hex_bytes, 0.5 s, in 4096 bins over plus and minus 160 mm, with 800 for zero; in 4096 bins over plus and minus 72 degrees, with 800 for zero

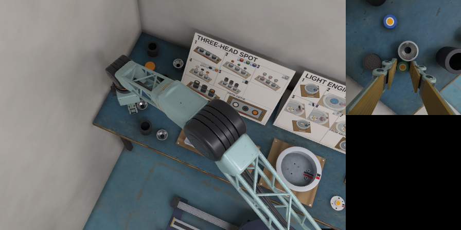R -170 1379 518, 0 100 0, 21 0 -98, 36. Base. Camera 1412, 1 95 32, 100 -1 0

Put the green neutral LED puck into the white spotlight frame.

8178126FD800800800FF4800800800
